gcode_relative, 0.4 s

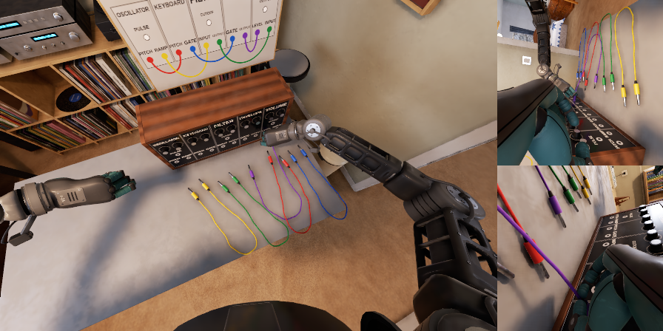R 578 -118 908, 57 16 -80, -28 96 0, 0, tips 18 36 106, 20 54 108, 6 44 65, -10 41 58. L 381 329 1078, 65 -10 -75, 14 99 -1, 14, tips 17 -27 107, 17 -67 108, 6 -43 75, -10 -40 66. Base. Head -5 68. Camera 217 -5 1516, 37 -3 -93, -8 -100 0

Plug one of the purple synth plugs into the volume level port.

T1 G91 G1 X0.6 Y-1.4 Z0.1 A0.0 B0.0 C0.0 S14.0
T1 M100 (thumb) -0.4 -10.2 1.2
T1 M100 (index) -2.1 13.9 1.8
T1 M100 (middle) 0.0 0.0 6.7
T1 M100 (ring) 0.0 -0.2 6.2
T2 G91 G1 X0.0 Y0.0 Z0.0 A0.0 B0.0 C0.0 S13.9
